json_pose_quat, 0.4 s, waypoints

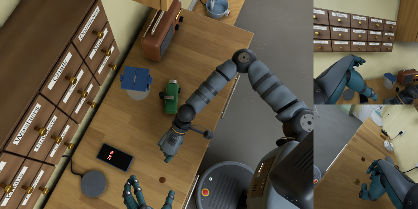R 405 1 51, 0 0 -100, 15 99 0, 20, tips 17 23 106, 17 71 108, 6 44 74, -10 40 66, -22 39 60. L 395 166 396, 37 -70 -61, -90 -11 -42, 96, tips 15 12 123, 21 -106 124, 4 -106 125, -13 -107 122, -28 -104 102. Camera 335 171 1170, 18 -27 -95, -91 -42 -5
{"right": {"position": [0.405, 0.001, 0.051], "rotation": [0.002, -0.077, -0.997, -0.002], "gripper": 0.020, "thumb": [0.017, 0.023, 0.106], "index": [0.017, 0.071, 0.108], "middle": [0.006, 0.044, 0.074], "ring": [-0.010, 0.040, 0.066], "little": [-0.022, 0.039, 0.060]}, "left": {"position": [0.395, 0.166, 0.396], "rotation": [0.116, 0.612, -0.658, 0.424], "gripper": 0.096, "thumb": [0.015, 0.012, 0.123], "index": [0.021, -0.106, 0.124], "middle": [0.004, -0.106, 0.125], "ring": [-0.013, -0.107, 0.122], "little": [-0.028, -0.104, 0.102]}}

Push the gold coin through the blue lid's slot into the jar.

{"right": {"position": [0.405, 0.001, 0.039], "thumb": [0.017, 0.022, 0.106], "middle": [0.006, 0.044, 0.075], "ring": [-0.011, 0.040, 0.066], "little": [-0.020, 0.039, 0.059]}, "left": {"position": [0.395, 0.167, 0.396]}}
